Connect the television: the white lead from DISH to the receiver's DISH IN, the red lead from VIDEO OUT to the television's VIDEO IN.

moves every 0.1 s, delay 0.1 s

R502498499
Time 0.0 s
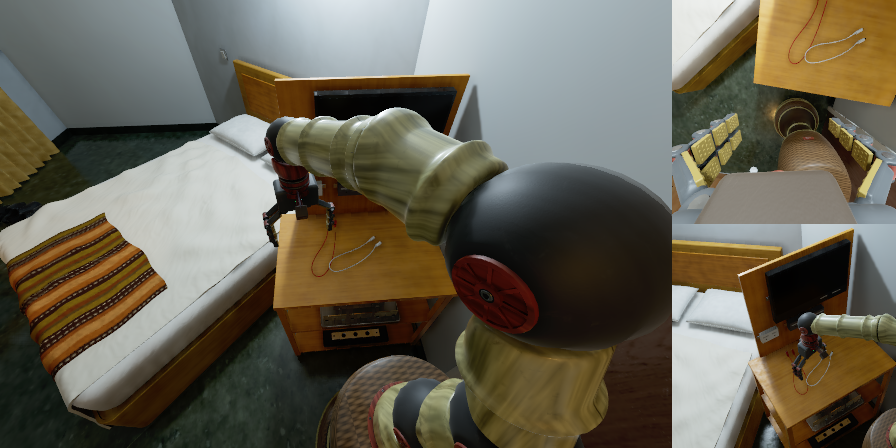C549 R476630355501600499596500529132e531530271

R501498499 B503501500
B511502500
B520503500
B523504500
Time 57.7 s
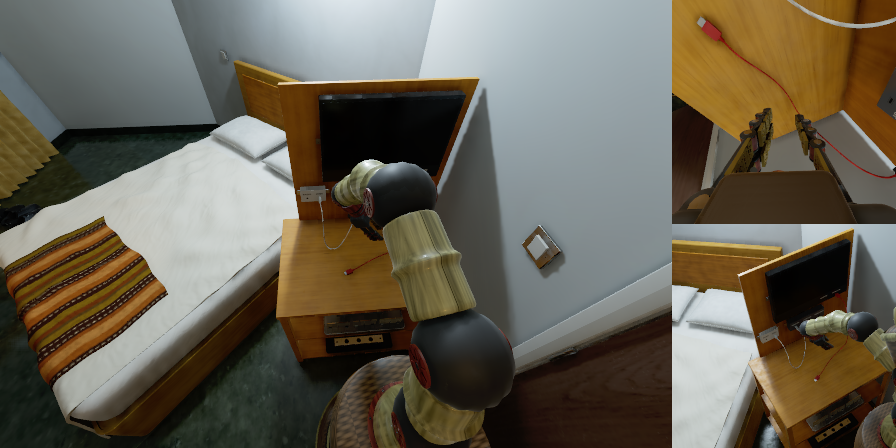C549 R536696407543590511512482598037e525564321

R473519481486480520500
R472522481487480520500
R473528481489479521500
R474533483491479522500
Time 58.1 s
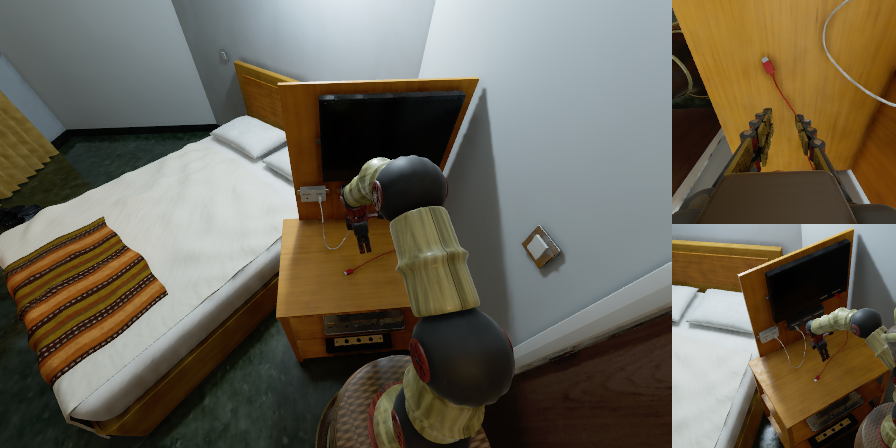C549 R524706398513599501484501599037e528564323

R480540485493480521500
R485543490495482519500
R492539494497487514500
R496531497499492509500
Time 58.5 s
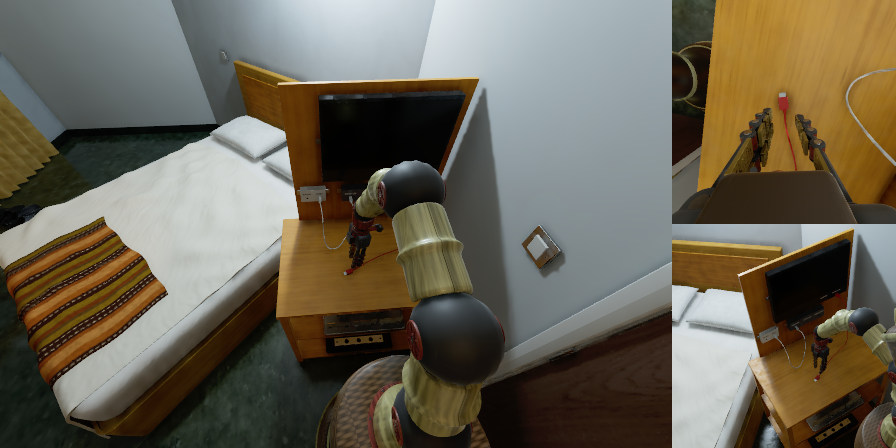C549 R516724393488599492459502591037e532574332

R499523498
R500517498501499502500
R500508500501500501500
R500502499
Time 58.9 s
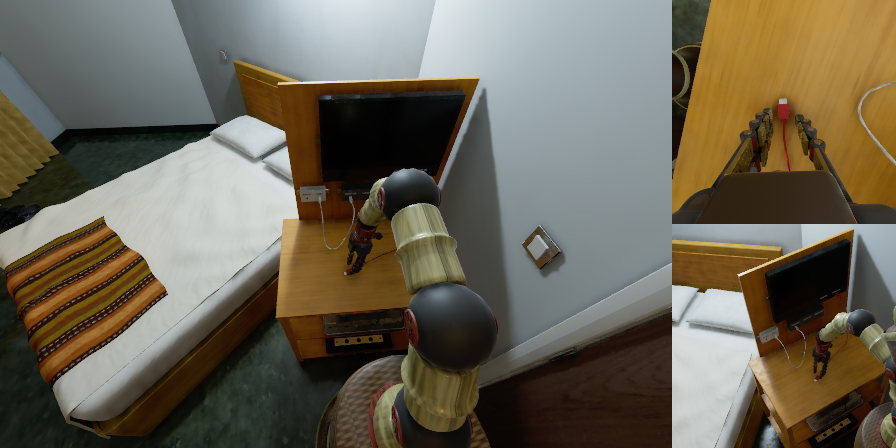C549 R516732393484598492456500590037e533579336

hold
hold
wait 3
R501499500
hold
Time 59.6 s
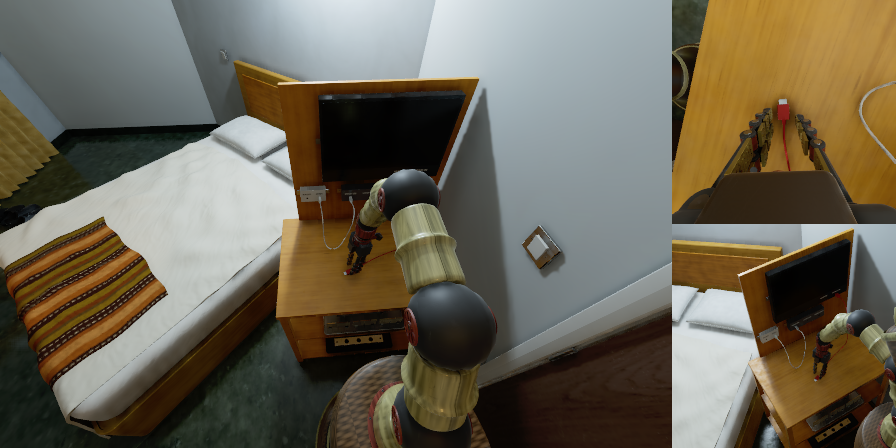C549 R516732393484598492456500590037e533580336

hold
hold
R501499499
R501501499
R501503500500499500500
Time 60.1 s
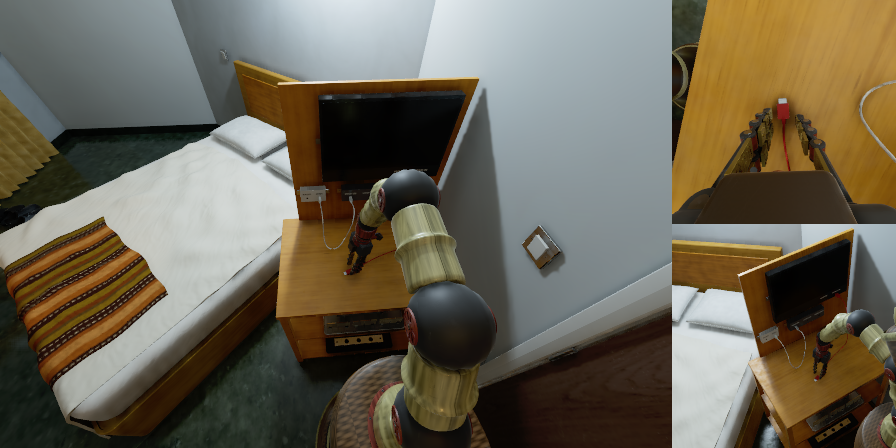C549 R516733393484598492456500590037e533580336

R502504500
R502504499
R501503499
R500503499
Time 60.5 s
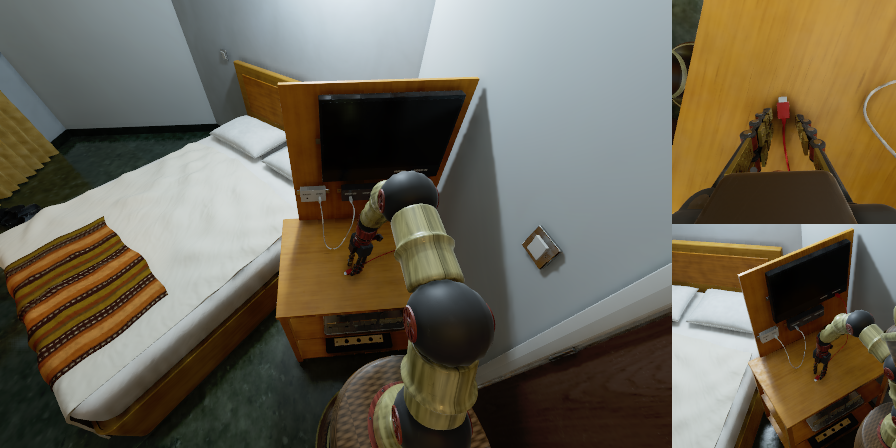C549 R517735393484598492455500590037e533582337

R500503499
R500503499
R500501500
R500501499
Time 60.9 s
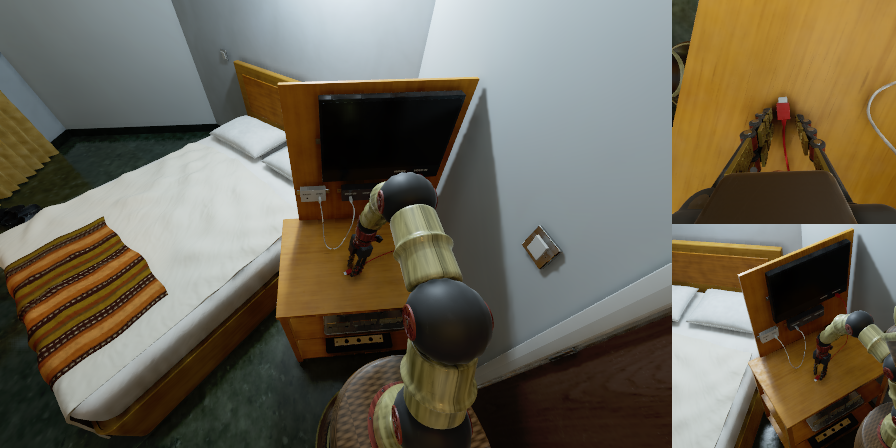C549 R517737393484598492455500590037e533583338

R500501499
R500501499
R500498499
hold
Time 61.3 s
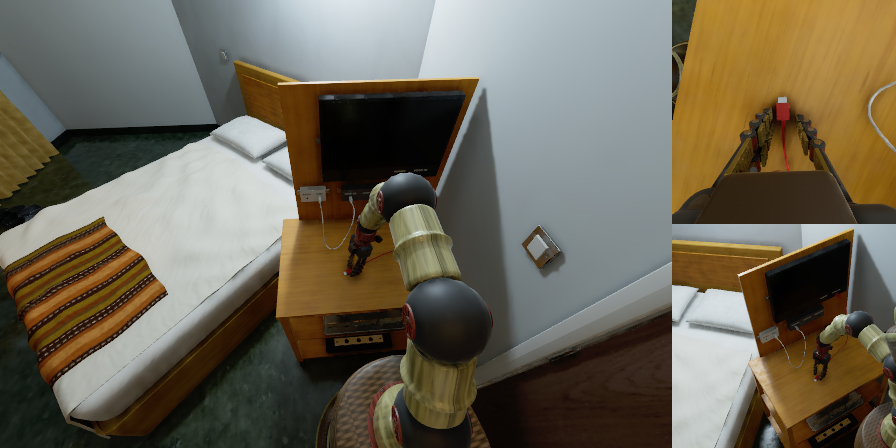C549 R517737394485598492455500590037e533583338

hold
hold
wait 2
R500499499500499500463
hold
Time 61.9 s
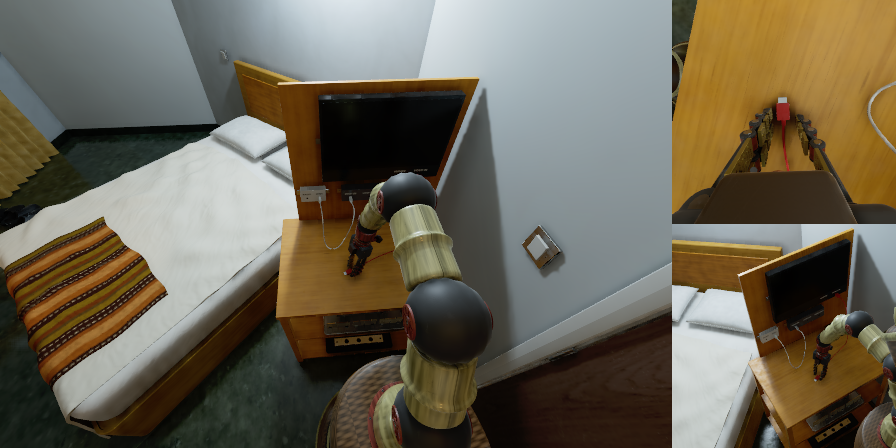C549 R517737393484598492455500590037e533583338

hold
hold
hold
hold
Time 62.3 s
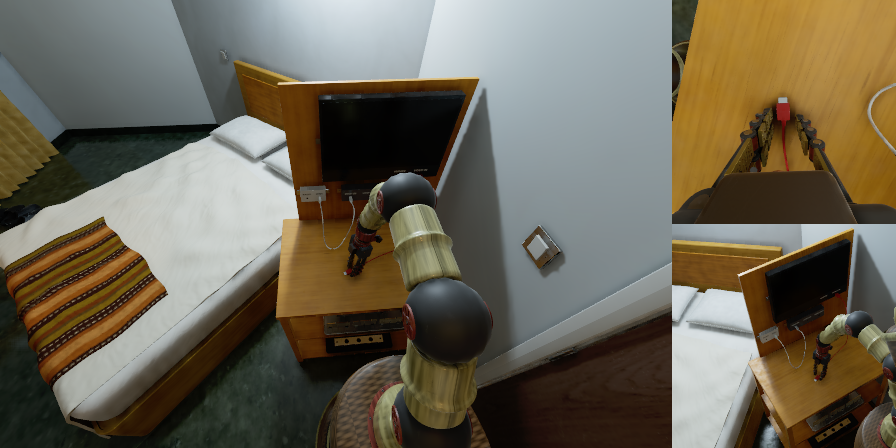C549 R517737393485598492455500589034e533583338

hold
hold
hold
hold
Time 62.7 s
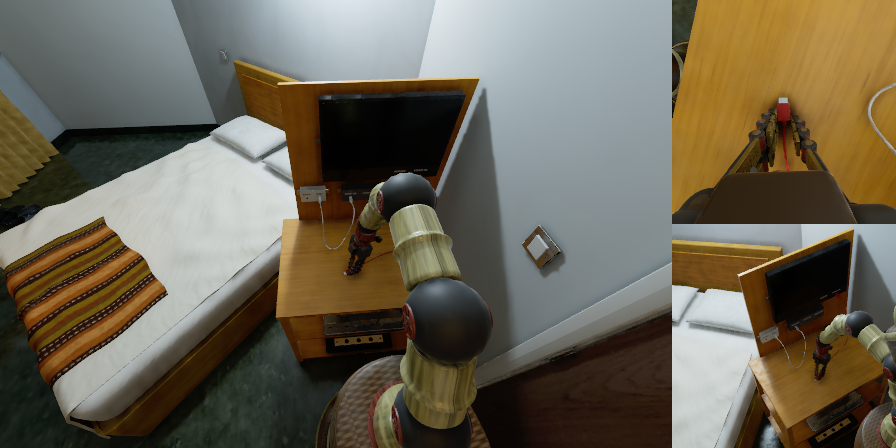C549 R517737393484598492455500589020e533583338

hold
hold
R500491499
R500484499500501500500
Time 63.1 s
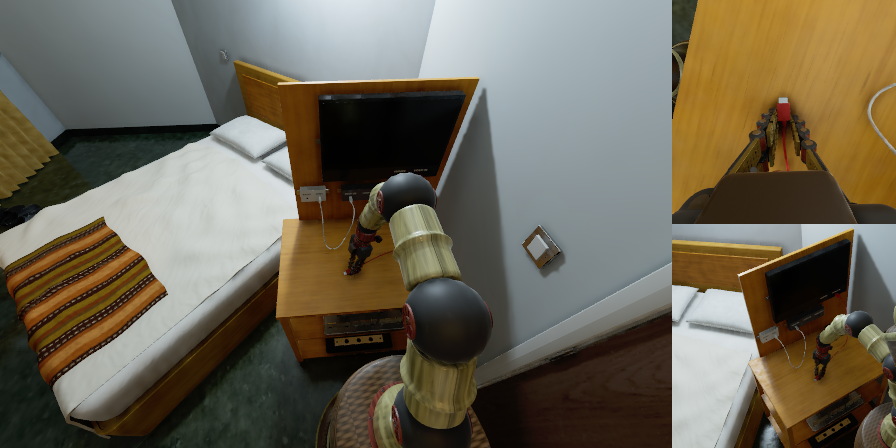C549 R517737393484598492455500589020e533582337

R501478500500502500500
R503475501500504500500
R508470505499511499500
R513466511499518498500
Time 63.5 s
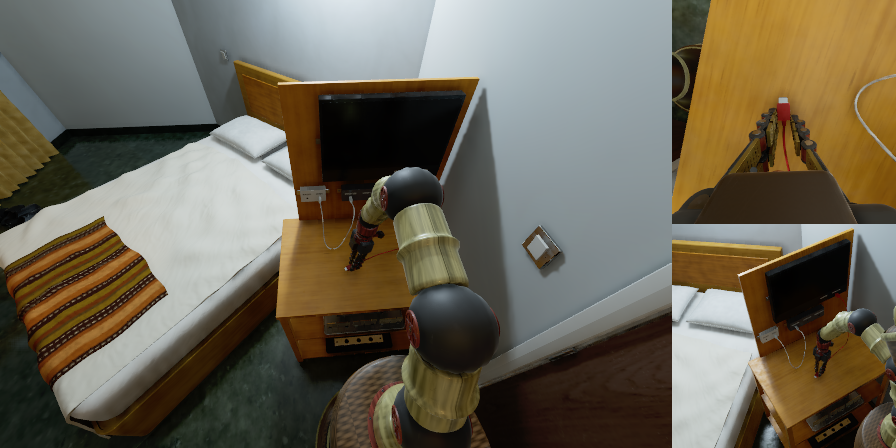C549 R518726395484599493463501593020e535575334

R520468517499523497500
R526474521499526497500
R527478523500528497500
R526481522500529497500
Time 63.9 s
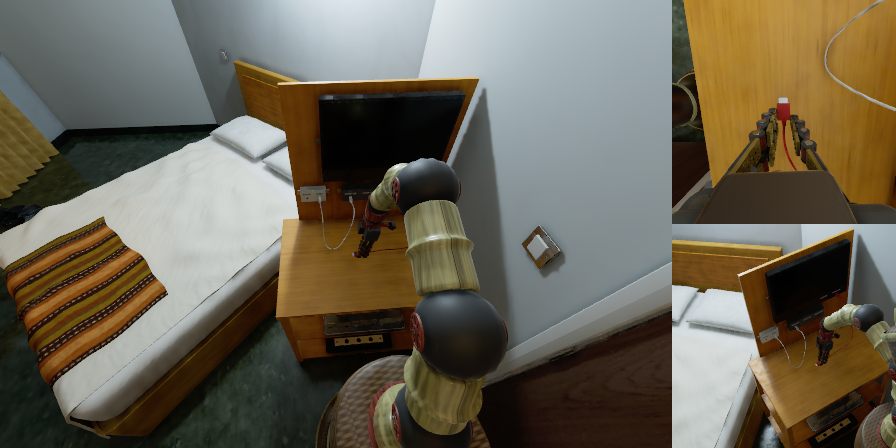C549 R528715404487599498501502600020e539570332

R524482521501529497500
R523483520501529498500
R523483519501529499500
R523483518502529499500
